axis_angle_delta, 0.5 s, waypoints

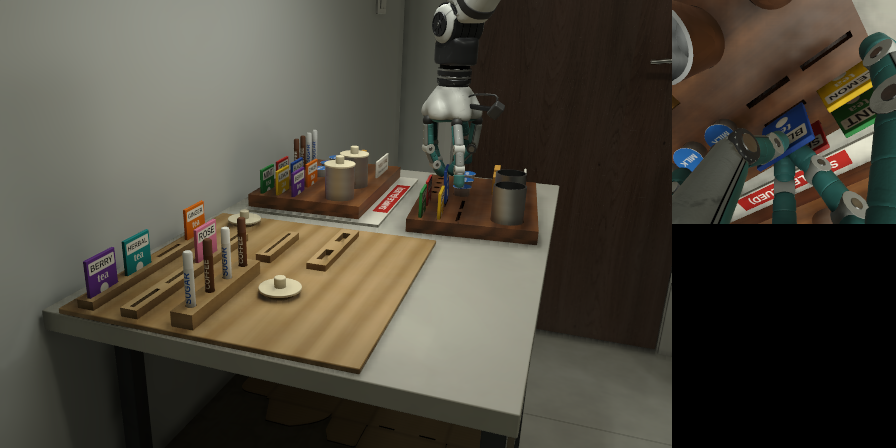R 500 -431 894, 0 0 -100, 100 9 0, 4, tips 0 -7 146, 89 -29 145, 6 9 148, -6 10 148, -89 -29 145. Base. Camera 292 701 1174, 33 -88 -33, -93 -36 1

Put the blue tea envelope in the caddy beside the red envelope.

position: -0.1 0.2 0.0; gripper: 0.0; thumb: 0.0 0.7 -0.4; index: 0.0 0.0 0.0; middle: -0.5 -0.7 -0.5; ring: 0.5 -0.6 -0.4; little: 0.0 0.0 0.0
base: 0.0 -0.1 0.0
